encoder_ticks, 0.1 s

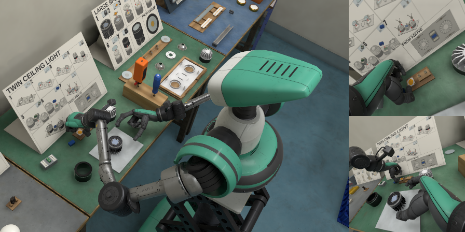R joints 28 47 -65 121 -11 -29 128, 414 34 70, 12 88 -46, 99 -13 0, 80, tips 15 -1 124, 24 94 125, 6 95 125, -10 40 66, -21 39 59. L joints 51 35 -58 93 27 -68 51, 577 130 31, 0 0 -100, -100 1 0, 20, tips 17 -23 107, 17 -71 108, 6 -44 74, -10 -40 66, -21 -39 60. Torso joints 270. Base. Camera -48 891 1384, 20 -61 -77, -84 -51 18
2368,2588,1305,3423,1924,1723,3502,80,15,-1,124,24,94,125,6,95,125,-10,40,66,-21,39,59,2625,2445,1388,3106,2353,1270,2624,20,17,-23,107,17,-71,108,6,-44,74,-10,-40,66,-21,-39,60,270,0,0,2048

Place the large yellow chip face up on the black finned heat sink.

2368,2588,1305,3423,1924,1723,3502,80,15,-1,124,24,94,125,6,94,125,-10,40,66,-21,39,59,2612,2439,1383,3090,2339,1291,2627,19,17,-23,107,17,-71,108,6,-44,74,-10,-40,66,-21,-39,60,270,0,0,2048
